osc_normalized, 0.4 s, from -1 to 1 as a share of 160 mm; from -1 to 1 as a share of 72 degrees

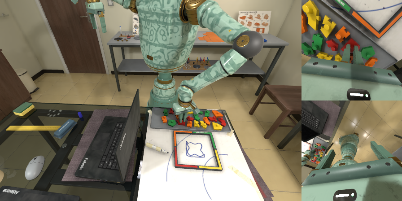R 386 -144 1207, 0 0 -100, 0 -100 0, 110. L 235 377 781, 0 1 -100, 92 -40 0, 11. Base. Camera 734 708 1390, -49 -60 -63, -76 65 -3

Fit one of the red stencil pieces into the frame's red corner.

[0.000, 0.000, 0.000, 0.000, 0.000, 0.000, -1.00, 0.007, 0.005, 0.095, 0.000, 0.001, -0.006, 0.89, 0.000, 0.000, 0.000]
